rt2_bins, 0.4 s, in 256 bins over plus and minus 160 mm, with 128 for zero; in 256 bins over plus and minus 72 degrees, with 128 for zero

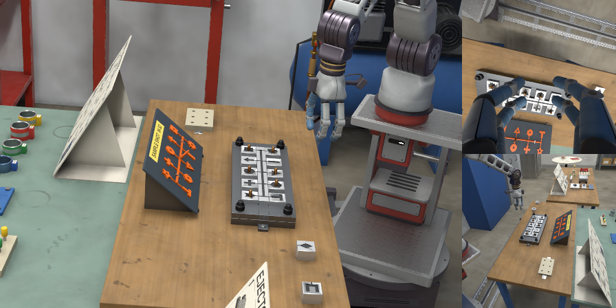R 807 -113 188, 1 -1 -100, 80 60 1, 44, tips 19 -30 146, 18 30 146, -18 30 146, -18 -30 146. Base. Camera 2455 261 967, -83 -30 -46, -38 92 8

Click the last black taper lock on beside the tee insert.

0 122 129 129 129 128 128 166 128 128 128 128 128 128 128 128 128 128 128 128 128 128 128
